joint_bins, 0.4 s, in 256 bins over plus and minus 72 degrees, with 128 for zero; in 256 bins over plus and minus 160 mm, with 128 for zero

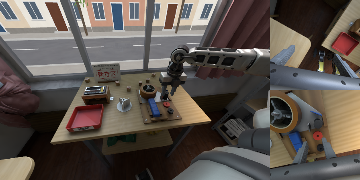R joints 112 77 -113 116 -87 87 57, 372 -351 97, 1 -1 -100, -33 -94 0, 39. L joints 131 46 -119 80 117 -97 29, 480 302 272, 0 0 -100, 0 -100 0, 110. Torso joints 343. Base. Head -25 40. Camera 117 -36 426, 70 -32 -64, -42 -91 0

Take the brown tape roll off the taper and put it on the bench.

126 96 127 98 138 121 154 72 128 128 128 128 128 128 128 255 128 128 128 128 128 128
